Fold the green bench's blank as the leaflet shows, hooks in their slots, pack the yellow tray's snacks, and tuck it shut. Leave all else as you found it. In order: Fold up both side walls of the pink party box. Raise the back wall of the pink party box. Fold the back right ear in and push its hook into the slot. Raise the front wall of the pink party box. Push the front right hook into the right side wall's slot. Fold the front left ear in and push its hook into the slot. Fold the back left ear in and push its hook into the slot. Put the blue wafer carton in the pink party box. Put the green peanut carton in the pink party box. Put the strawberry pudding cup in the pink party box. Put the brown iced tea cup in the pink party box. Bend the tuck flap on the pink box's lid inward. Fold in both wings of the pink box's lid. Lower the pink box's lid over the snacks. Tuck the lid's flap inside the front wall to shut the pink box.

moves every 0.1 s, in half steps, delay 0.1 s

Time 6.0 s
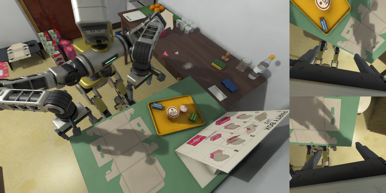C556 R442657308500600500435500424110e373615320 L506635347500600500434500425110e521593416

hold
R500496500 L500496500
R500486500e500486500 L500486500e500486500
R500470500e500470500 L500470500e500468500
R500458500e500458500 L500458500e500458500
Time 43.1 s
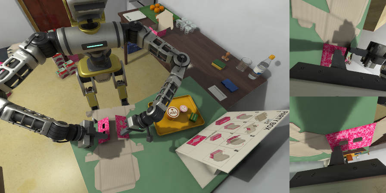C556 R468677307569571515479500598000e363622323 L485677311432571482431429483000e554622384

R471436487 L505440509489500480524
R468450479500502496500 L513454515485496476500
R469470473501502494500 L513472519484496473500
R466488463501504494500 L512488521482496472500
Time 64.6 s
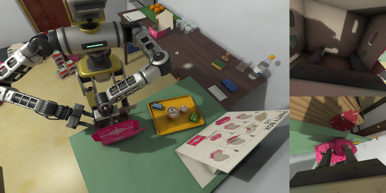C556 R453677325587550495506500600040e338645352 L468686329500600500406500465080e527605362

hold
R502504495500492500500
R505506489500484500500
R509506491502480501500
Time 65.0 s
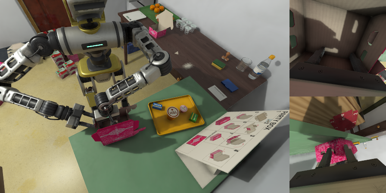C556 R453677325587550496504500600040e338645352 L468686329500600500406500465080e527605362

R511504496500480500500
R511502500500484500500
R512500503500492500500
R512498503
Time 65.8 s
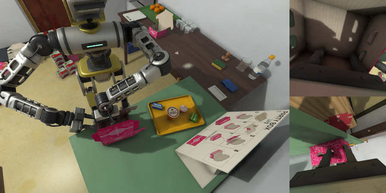C556 R456678324586551509489500599040e343649348 L468686329500600500406500465080e527605362

hold
hold
hold
hold
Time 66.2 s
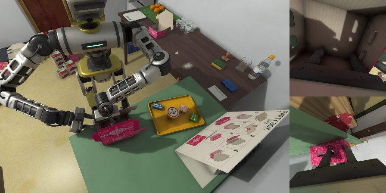C556 R456678324586551509489500599040e343649348 L468686329500600500406500465080e527605362

hold
hold
hold
R498498499
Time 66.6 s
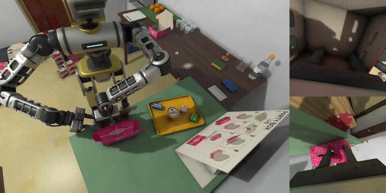C556 R456678324586551509489500599040e343649348 L468686329500600500406500465080e527605362

R495500498
R497500497
R501500498500500500500
R504500500
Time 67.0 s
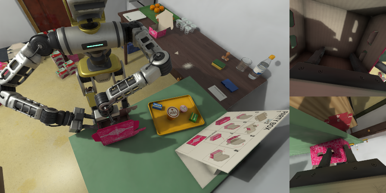C556 R456678324586550509489500599040e343649348 L468686329500600500406500465080e527605362

R506498501
hold
hold
R500502500
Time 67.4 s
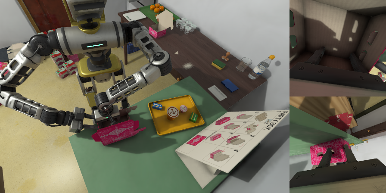C556 R456678324586551509489500599040e343649348 L468686329500600500406500465080e527605362

R495502498
R488502497500508500500
R486500498500516500500
R486500502500518500500
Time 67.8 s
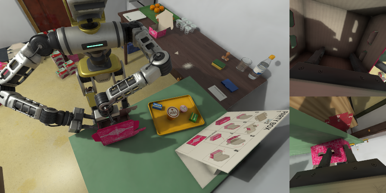C556 R455678324586550509490500599040e342648349 L468686329500600500406500465080e527605362

R489500504500516500500
R495498502500510500500
hold
hold
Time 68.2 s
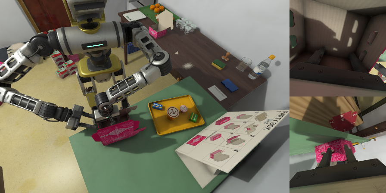C556 R453678325586550497503500600040e338645351 L468686329500600500406500465080e527605362

hold
R486494492499488502526 L500494504500500500486
R474484486498476504500 L500476504500498500500
R478474486491470505500 L500458500
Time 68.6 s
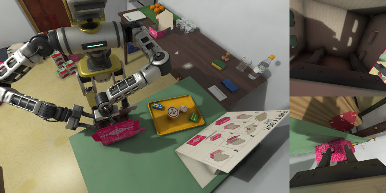C556 R452677324586551500500500600055e338644351 L468685329500600500406500465071e527605362

R490470489486468507500 L502450501
R496470489484468510500 L504450502
R499474488484470510500 L502452501
R500476491484470510500 L502454501
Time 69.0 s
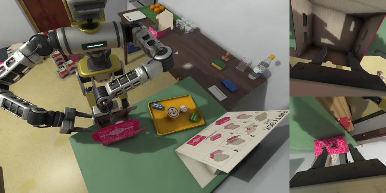C556 R448671321581556515476509597066e340642347 L469675329500600500407500464066e529600364

R501478494483470512500 L502458501501498503477e505474509
R502480495483470512500 L510468507502490505500
R503484497484472510500 L517476510504482511500
R504488500485474509500 L522484514505476518500
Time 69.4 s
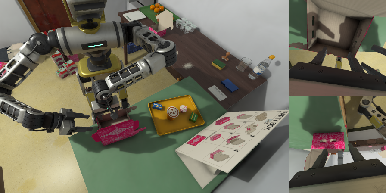C556 R448666319571565525454517587066e347642340 L470666330498600500408498461066e531595366

R504490502485478509500 L526490516506472520500
R505490502485478509500 L527494519506472520500
R505492502488478508500 L527494519506470520500
R505492502488478508500 L529494518506470520500
